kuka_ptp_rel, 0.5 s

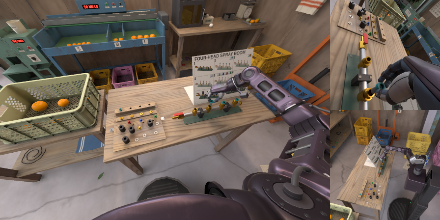R joints 52 68 -49 84 105 -69 -54, 488 -336 124, 0 0 -100, 52 86 0, 11, tips 13 28 105, 20 52 105, 5 51 105, -8 35 47, -18 35 42. Torso joints 662. Base. Head -9 52. Camera 125 -15 568, 61 -10 -79, -16 -99 0

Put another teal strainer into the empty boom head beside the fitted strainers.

PTP_REL {A1 -1.35, A2 -0.16, A3 0.19, A4 -0.79, A5 0.68, A6 1.38, A7 -1.65}
GRIP(0.0)
